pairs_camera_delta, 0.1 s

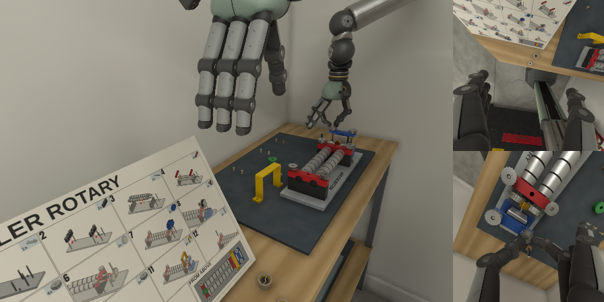R 369 -99 938, 6 90 43, -100 5 2, 7, tips 0 -13 143, 23 87 142, 0 11 144, -23 79 145. L 36 -65 329, 6 90 43, 52 -40 75, 126, tips 0 76 145, 23 -74 147, 0 -74 147, -23 -74 147. Base. Camera 473, -6 -90 -43

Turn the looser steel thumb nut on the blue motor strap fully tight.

R: position x=+1 y=+5 z=-2 rotation rx=+0.0 ry=+9.4 rz=+4.3 grip=-7 thumb thumb_x=+0 thumb_y=+33 thumb_z=-22 index index_x=+0 index_y=+2 index_z=-1 middle middle_x=+0 middle_y=-45 middle_z=-40 ring ring_x=+0 ring_y=+0 ring_z=+0 | L: position x=+0 y=+0 z=+0 thumb thumb_x=+0 thumb_y=+0 thumb_z=+0 index index_x=+0 index_y=+0 index_z=+1 middle middle_x=+0 middle_y=+0 middle_z=+0 ring ring_x=+0 ring_y=+0 ring_z=+0 | base forward=+0 left=+0 turn_left=+0.0
